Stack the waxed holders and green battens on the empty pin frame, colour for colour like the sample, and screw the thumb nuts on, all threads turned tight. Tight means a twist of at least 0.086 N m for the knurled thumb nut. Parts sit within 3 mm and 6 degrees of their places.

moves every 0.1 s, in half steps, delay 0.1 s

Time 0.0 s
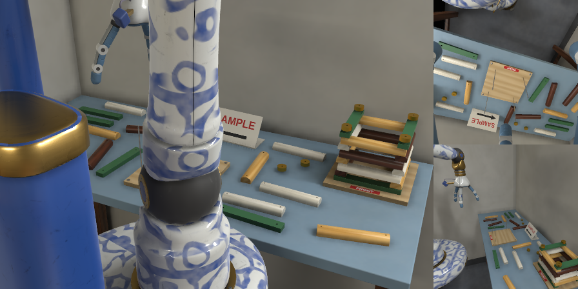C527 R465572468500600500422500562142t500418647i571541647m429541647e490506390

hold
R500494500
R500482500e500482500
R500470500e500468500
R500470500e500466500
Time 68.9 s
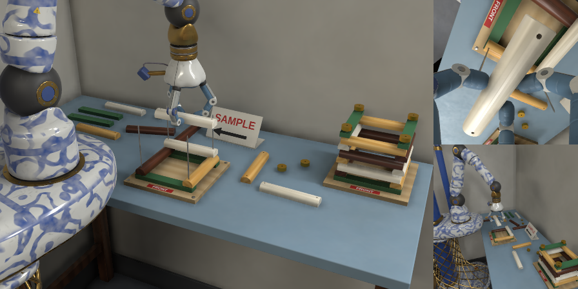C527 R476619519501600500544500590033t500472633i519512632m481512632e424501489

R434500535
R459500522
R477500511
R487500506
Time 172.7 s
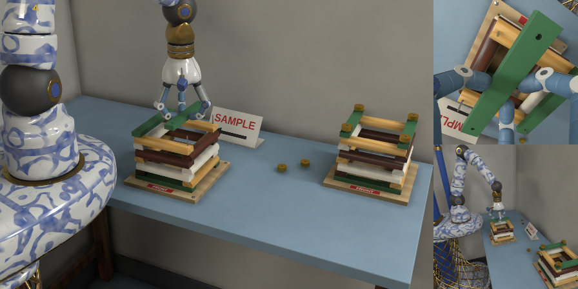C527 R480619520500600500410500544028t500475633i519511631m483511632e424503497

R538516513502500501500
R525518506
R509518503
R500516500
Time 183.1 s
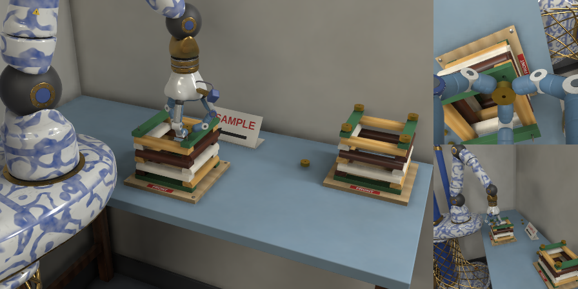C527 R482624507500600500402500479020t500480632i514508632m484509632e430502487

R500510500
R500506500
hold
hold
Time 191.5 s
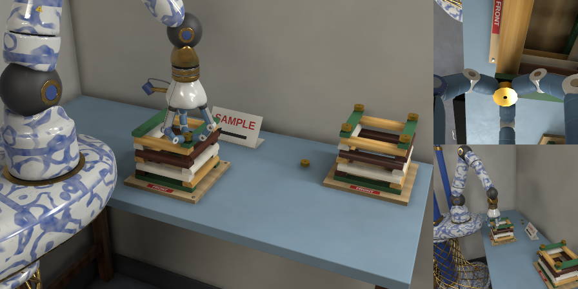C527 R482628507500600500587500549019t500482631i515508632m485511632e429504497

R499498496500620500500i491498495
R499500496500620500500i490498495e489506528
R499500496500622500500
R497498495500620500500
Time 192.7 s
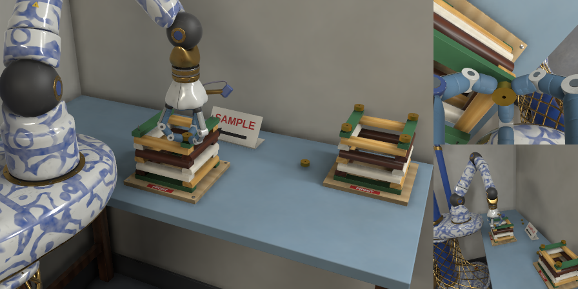C527 R482628506501600500444500417019t500481632i514507632m485509632e420514523

R497498501500572500500t500499500i501500500m499500500
R497500501500514500500t500499500i501501500m499500500
R498500499500458500500t500498500i501501500m498500500
R498498499500414500500t500497500i501502500m498501500
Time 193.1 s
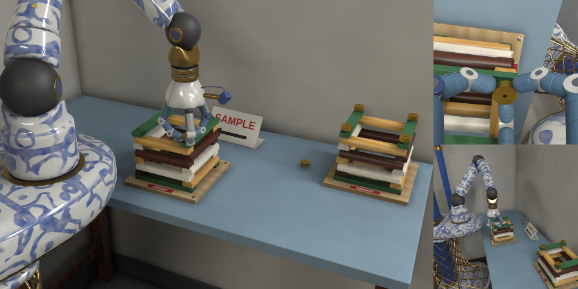C527 R482628507501600500428500431022t500480632i516508632m484510633e419517527

R498498499500390500500m498502500
R500498500500380500500i502501499
R502496501500380500500
R500496500500380500500e516478453
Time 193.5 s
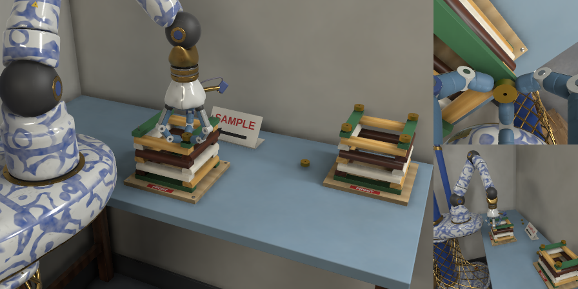C527 R482627507500600500500500400027t500477632i518510632m482512633e422510516

R501498498500380500500i501501500m499500500
R500500500500380500500
R500500500502380501500i501501501
R500498500502380501500
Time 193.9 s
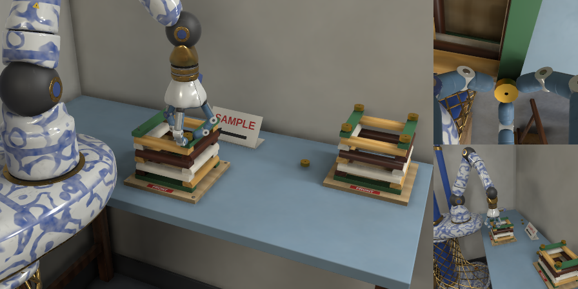C527 R482627507500600500578500437029t500477632i519510632m481512633e425506506

R500498500500382500500
R500498500500380500500
R500500500500380500500
R500500500500380500500
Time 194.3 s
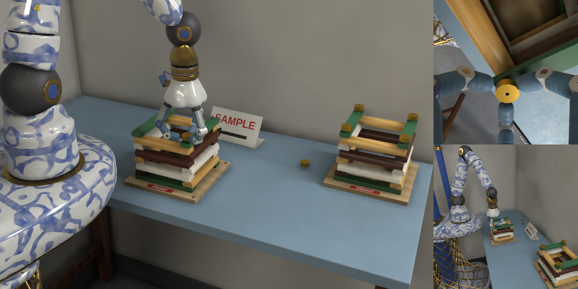C527 R482627507500600500595500532029t500477632i519511633m481512633e428503497

R500500500500380500500
R500498500500380500500
R501500498500380500500
R500500500499380502500
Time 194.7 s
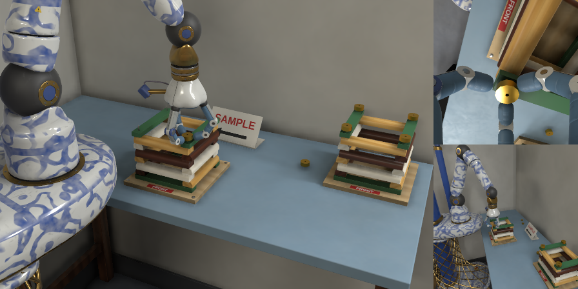C527 R482627507500600500535500594029t500477632i519511633m481512633e430503493

R500500500499380502500
R502500501502380501500
R500498500502380501500
R500498500500380500500e499500496
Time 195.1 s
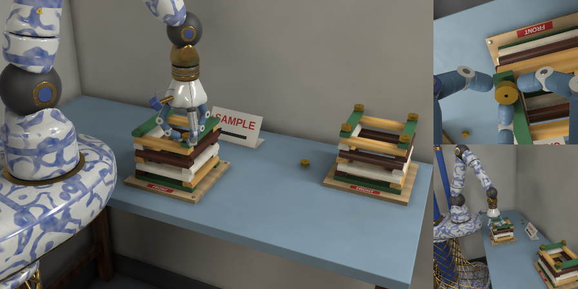C527 R482627507499600500449500586029t500477632i519511633m481512633e431503491

R500500500501380498500
R500502500500380500500
R501502498500382500500t500503501i498499500m502498500
R500502500500400500500t500505501i496498500m504497500
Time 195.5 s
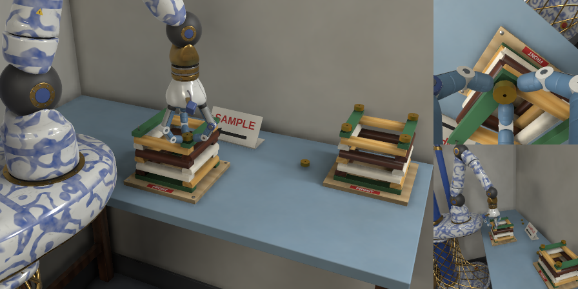C527 R482627506500600499403500525029t500477632i519511633m481512633e432503490

R500502500500422500500t500505500i496498500m504497500
R500502500500456500500t500504500i496498500m505497500
Rt500499499i496498500m500501499
Ri498499500m500501499
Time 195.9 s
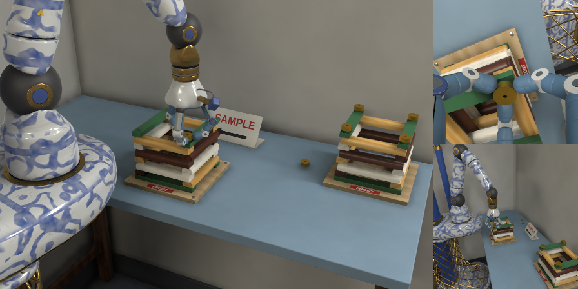C527 R482628507500600499402500478021t500481633i515509633m483509634e433503488

Rt500502498i497498498m505498497
R500500500500506500500t500506497i495497496m508496496
R500500500500530500500t500505498
R500498500500558500500t500505498i495497496m507496496
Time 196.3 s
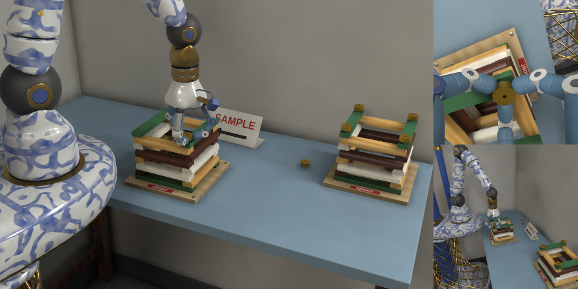C527 R482628507500600499401500487020t500481632i514508632m484509632e433503489

R500498500500588500500i494497496m507495496
R501500498500610500500t500505497i493497495m508495495
R501500498500618500500t500506497i492496495m509494495
R501498498500620500500
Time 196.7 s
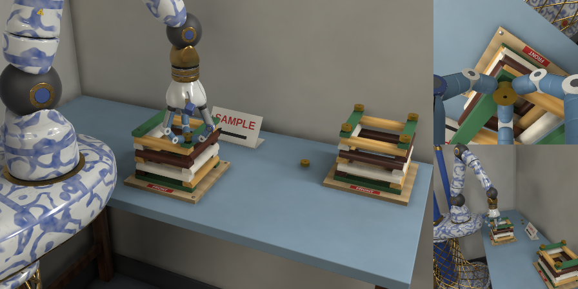C527 R482628507500600500418500558019t500482632i514508632m484509632e432503490

R501498498500622500500i492496495
R501498498500620500500m509493494
R501498498500620500500
R501500498500620500500e492502518
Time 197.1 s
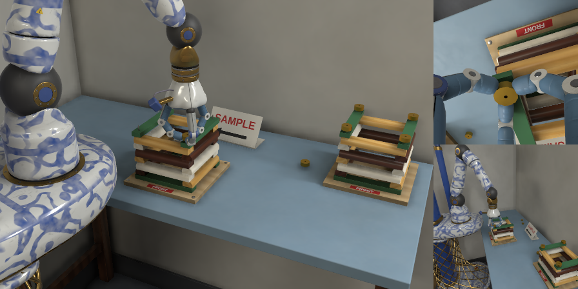C527 R482628507500600500495500600019t500482632i514508632m484509633e431503492

R501500498500620500500
R501498498499620502500
R499498497499622502500
R499500497500620500500i491495493
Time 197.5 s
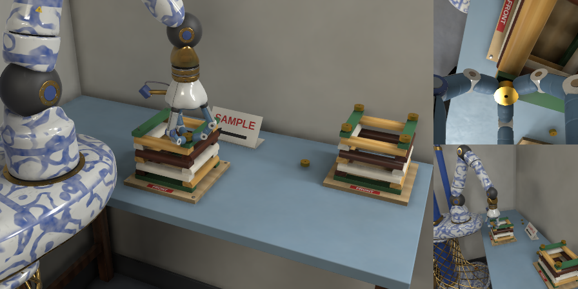C527 R482628507500600500574500567019t500483632i515508632m485509632e429504496

R499500497500620500500
R499498497500620500500e489504526
R499498497500620500500
R499500497500620500500
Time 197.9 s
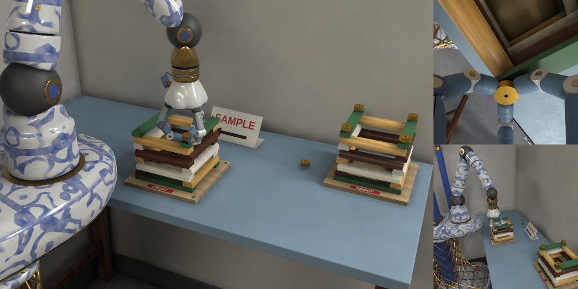C527 R482628507500600500599500484019t500482632i515508632m485508632e428504501

R499500497500622500500
R499498497500622500500
R499498497499620502500
R498500499499620502500i490496494m507495495e481520551
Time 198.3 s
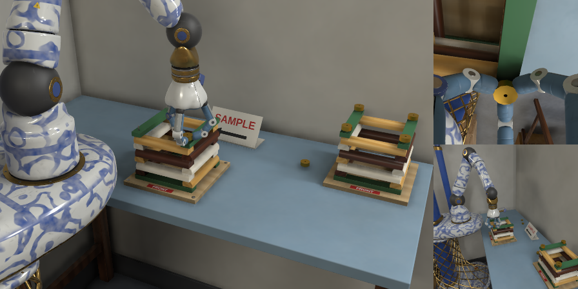C527 R482628507500600500549501413019t500482632i515508632m485508632e425507508

R498500499498620499500
R498498499498620499500
R498500499500620500500
R498500499500616500500t500504498i493497496m505496497
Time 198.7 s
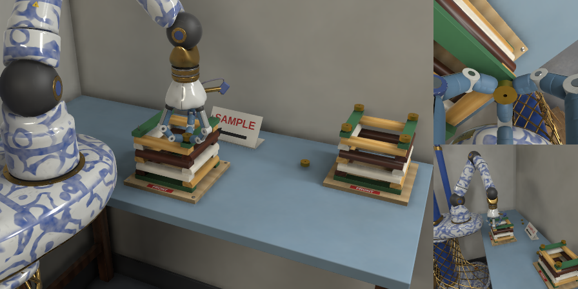C527 R482628507500600500473500404019t500482632i515508632m485508632e422511517

R498498499498600499500t500502499i498499499m502499499
R500498500498570499500t500499500i501500500m500501500
R501500498500514500500t500499500i501501500m499501500
R501500498500456500500t500498499i501501499m499501499
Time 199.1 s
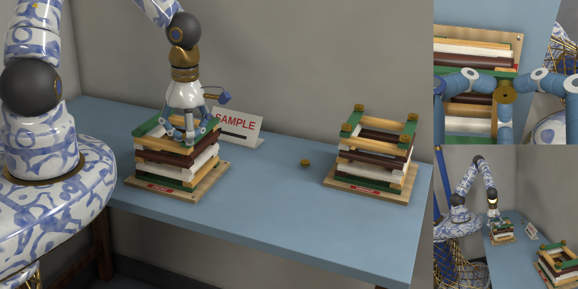C527 R482628507500600500424500435022t500480633i516508632m483509633e419517527

R499498497500412500500t500498499i502501499m498501499
R498496499500390500500t500497500i503501500
R500496500502382501500i502501500m498501500
R502496501502380501500t500499500e518472447
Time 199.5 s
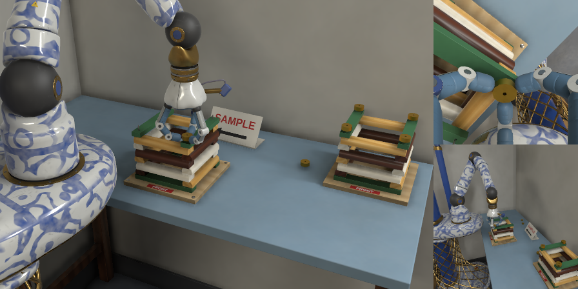C527 R482627507500600500488500401027t500477632i519510632m482510632e422510516

R502498501500378500500i501501500m499501500
R500500500501378498500
R500498500500380500500i501501501
R501498498500380500500m500501501
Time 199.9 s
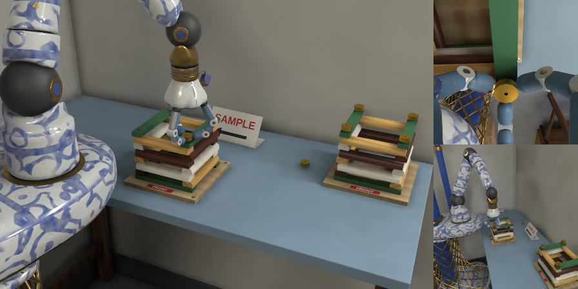C527 R482627507500600500570500429029t500477632i519510632m481510632e425506506

R500500500500380500500
R500500500502380501500
R500498500502380501500
R500498500500380500500
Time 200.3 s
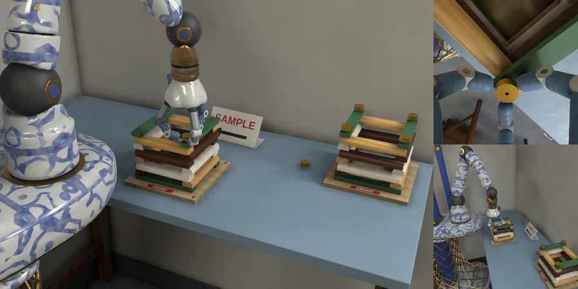C527 R482627507500600500599500511029t500477632i520511633m481511633e428504498

R500500500500382500500
R500500500500380500500
R500500500500382500500
R500500500500382500500
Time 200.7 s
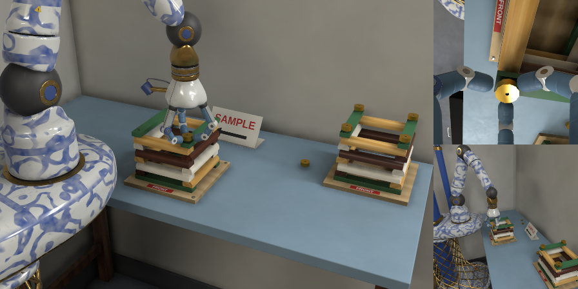C527 R482627507500600500555500584029t500477632i520511633m481511633e430503494

R500500500500380500500
R500498500500380500500
R500498500500380500500e502500494
R500500500500380500500
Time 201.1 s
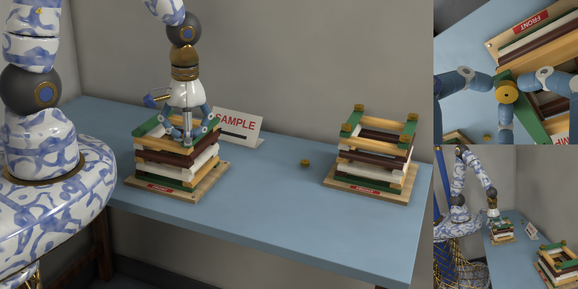C527 R482627507500600500469500595029t500477632i520511633m481511633e431503492

R500500500500380500500
R500500500500378500500
R500502500500380500500
R500502500500384500500t500503501i497499500m503498500
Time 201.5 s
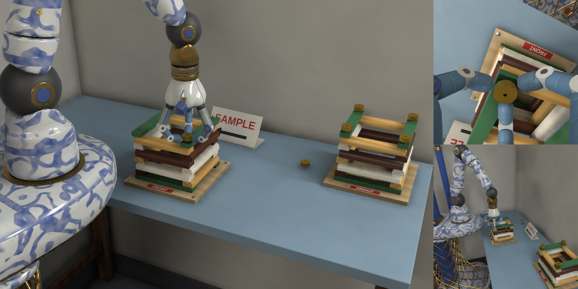C527 R482627507500600500411500545029t500477632i520511633m481511633e431503490

R500502500500400500500t500505501i495498500m505497500
R500502500500422500500
R498502499500458500500t500504500i496497500m500500499
R499500497500486500500t500499500i496497500
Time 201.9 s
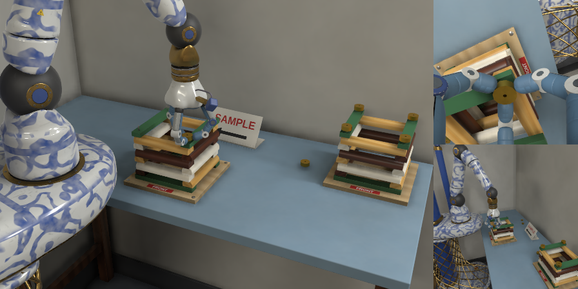C527 R482628507500600500402500479021t500481633i515509633m483509633e433503488

Rt500501498i497498498m505498497
R500500500t500504497i495497496m508495496
R502500501500506500500t500506497
R502498501500530500500t500505497
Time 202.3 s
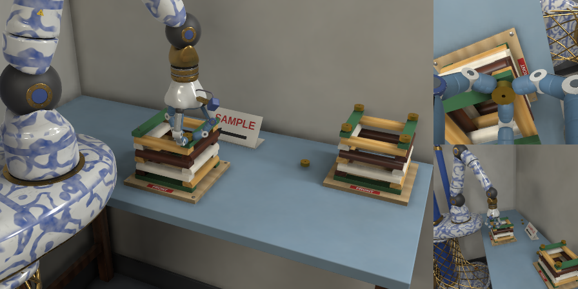C527 R482628507500600499402500479019t500481632i514508632m485509632e433503488

R500498500500560500500i495497496
R500500500500588500500t500505497i494496496m507494496
R500500500500610500500t500506496i493495495m508494495
R501498498500618500500m508493495
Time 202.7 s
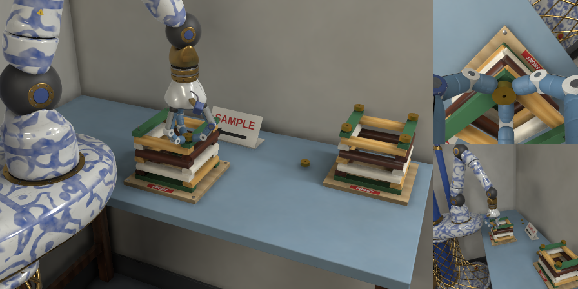C527 R482628507500600500408500538018t500482632i514508632m485509632e432503490

R501498498500620500500
R501498498500622500500i493495495
R501498498500622500500
R501498496499620502500e494502519
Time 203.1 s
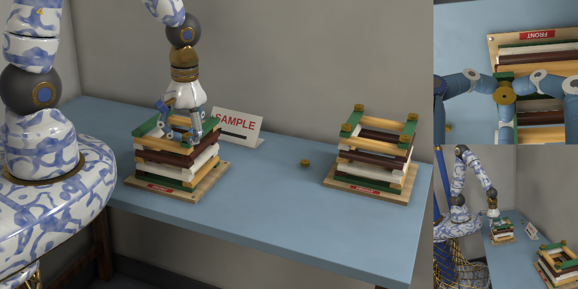C527 R482628507500600500472500596018t500482632i514509632m485510632e431503492

R501498496499620502500
R501498496500620500500
R501498496500620500500
R499498496500620500500
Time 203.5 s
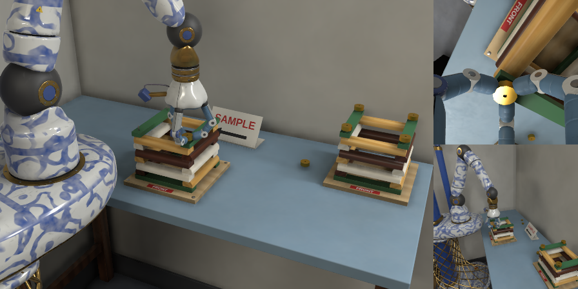C527 R482628507500600500558500582018t500482632i514509632m486510632e430503495

R499498496500620500500t500505497i492494494m506491495
R497500495500622500500
R497500497499622502500e489506526
R497498497499620502500
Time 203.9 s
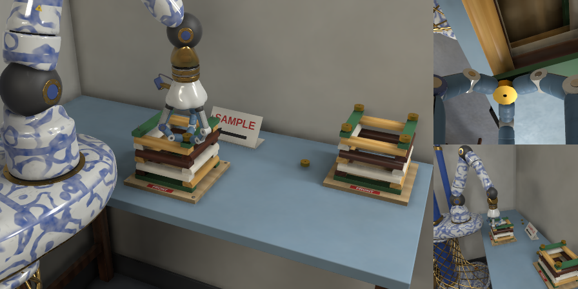C527 R482628507500600500600500506018t500482632i515508632m486509632e428504500

R497498497500620500500
R497500497500620500500
R497500497500620500500e483512539
R496498499498620499500
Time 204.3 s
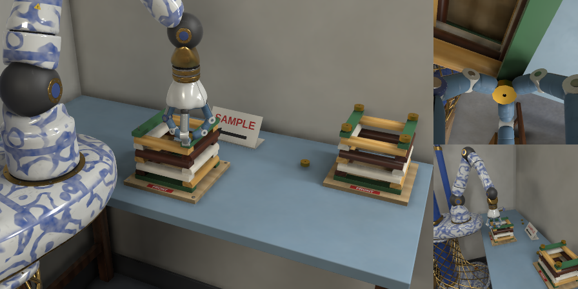C527 R483628507500600501567500426018t500481632i515508632m486508632e426506507

R496498499498620499500
R496500501500620500500
R497500501500620500500i492496494m505493496
R497500501500622500500
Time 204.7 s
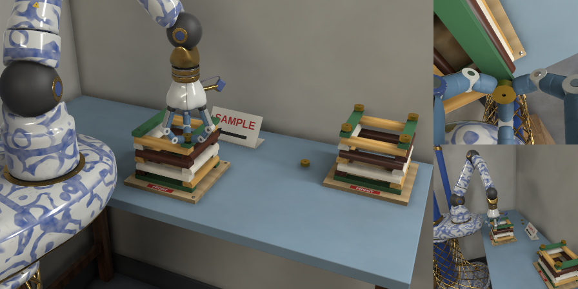C527 R482628506500600500484500401018t500481632i514508632m486508632e422511517

R497498501500616500500t500505497i494497496m504495497
R499498502500598500500t500502499i498499499m502498499
R499500502500572500500t500499500i501500500m500500499
R500500500500514500500t500498500i501500500m499500500e497510516
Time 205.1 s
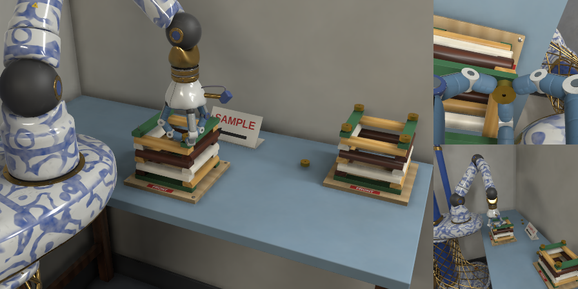C527 R482628507500600500423501436020t500481633i515508632m485509633e419517527

R500500500500456500500t500498500i502500500m498500500
R500498500500412500500t500498500i502501500m498501500
R500496500500390500500t500497500i503501500m497502500
R500496500500380500500
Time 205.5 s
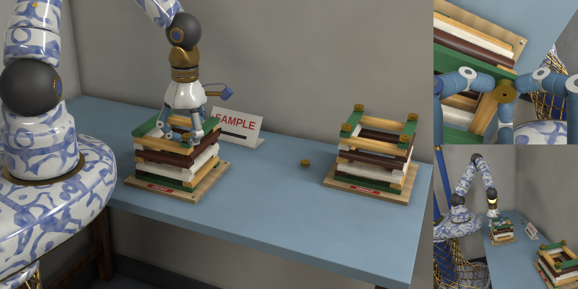C527 R482627507500600500466500406025t500478633i518509632m483510633e421512520

R500496500500380500500t500499500i502501500m498501500
R500498500501380498500i501501500
R500498500501380498500t500501500
R501498498500380500500
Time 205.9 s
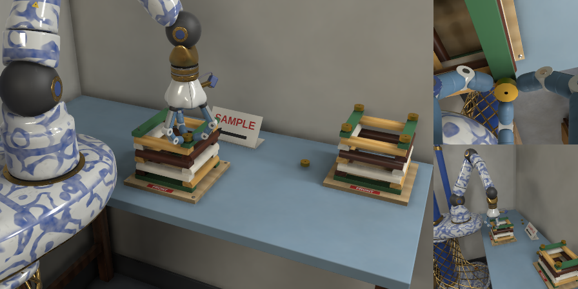C527 R482627507500600500543500410029t500477633i519510632m481511633e423507511

R501500498500380500500
R502500501502382501500
R500498500500380500500
R500498500500380500500
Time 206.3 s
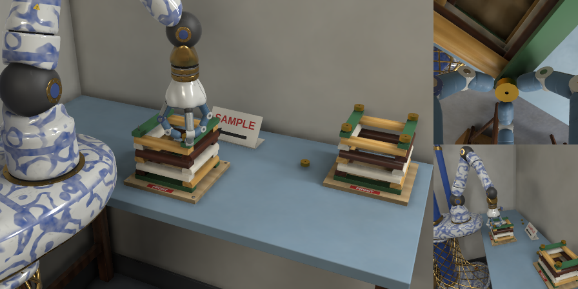C527 R482627507500600500599500488028t500477633i519511632m481511633e427504500

R500500500500380500500
R500500500500380500500
R500500500500380500500
R500498500499380502500
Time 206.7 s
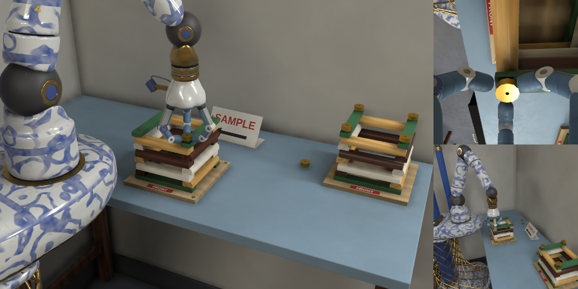C527 R482627507500600500571500570028t500477633i519511632m481511633e429503495

R500500500499380502500
R500500500500380500500
R500500500502380501500
R500498500502380501500e502500494
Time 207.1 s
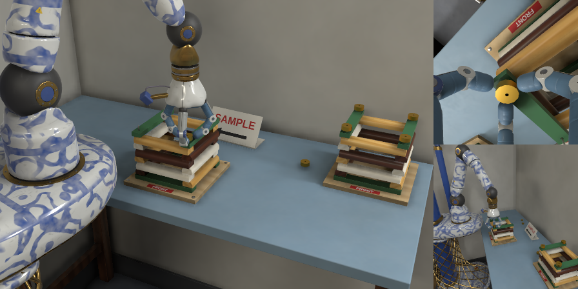C527 R482627507500600500502500600028t500477633i519511632m481511633e430503493

R500500500500380500500
R500500500500380500500
R500500500500380500500
R500500500500378500500
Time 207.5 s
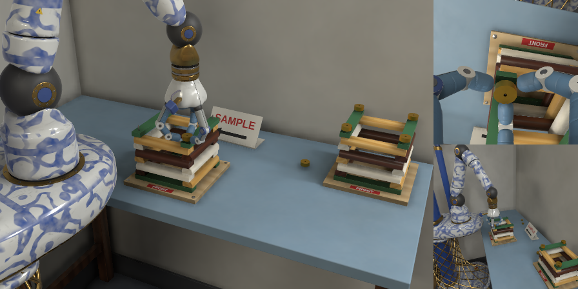C527 R482627507500600499416500555028t500477633i519511632m481511633e431503490

R500502500500384500500t500503500i498499500m503499500
R500502500502402501500t500505500i496498500m504497500
R500502500502424501500t500505500i496498500m504497500
R500500500501456498500t500504500i496498500m504497500
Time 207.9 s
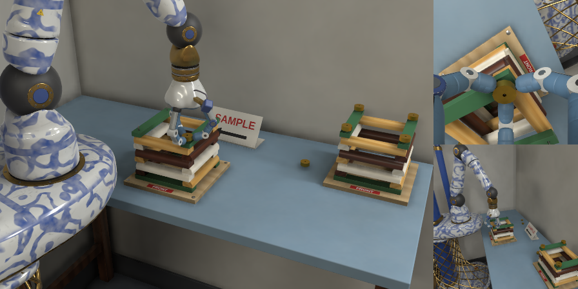C527 R482627507500600500400500491023t500481633i517510633m483509633e432503489

Rt500499500i496498500m500500499
R498500499500498500500t500500499i499499499m503499498
Rt500503497i496498496m506497496
Rt500506497i494497496m508496496
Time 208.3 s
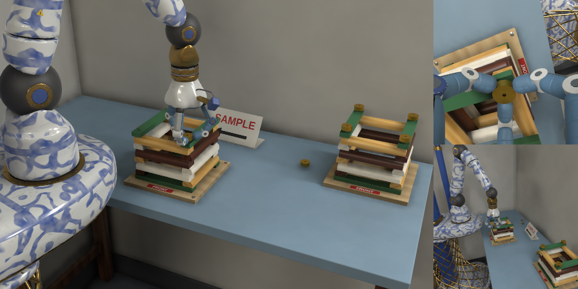C527 R482627507500600500403500478021t500481633i515508633m483509633e432503488

R500500500500504500500t500506497i493497496m508496495
R500500500500512500500t500507496i491496495m510495494
R500500500500528500500i491495494
R500500500500562500500m510494493
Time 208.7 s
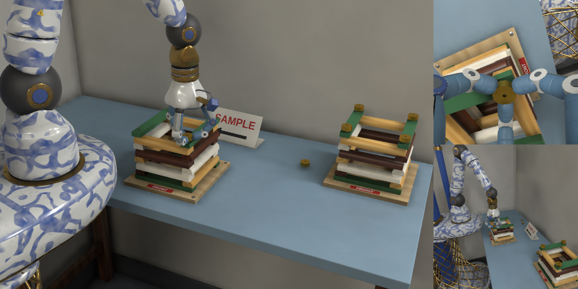C527 R482628507500600500401500488018t500482632i514508632m485509632e432503489

R500498500500594500500
R500498500500608500500t500507496i490496494m511493493
R501500498500612500500t500508495i488495492m512492491
R501498498500612500500t500509494i487494491m514491490
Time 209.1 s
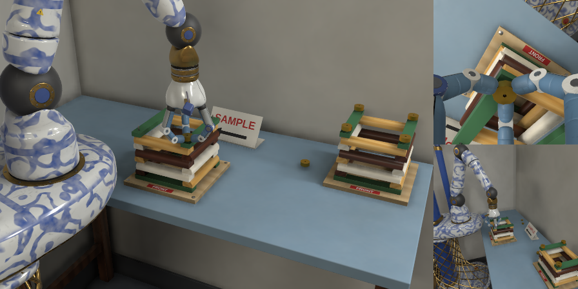C527 R482628507500600500419500559018t500483632i514508632m485509632e432503490

R501498498499612502500t500509495
R501498498499612502500
R501498498500614500500
R501498498500612500500e492502518
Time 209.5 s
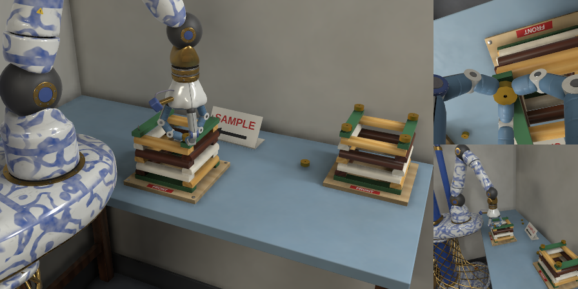C527 R482628507500600500479500598018t500483631i514508631m485509632e431503492

R501498498500612500500
R501498498498612499500
R501498498500614500500
R501498498500612500500m513489490
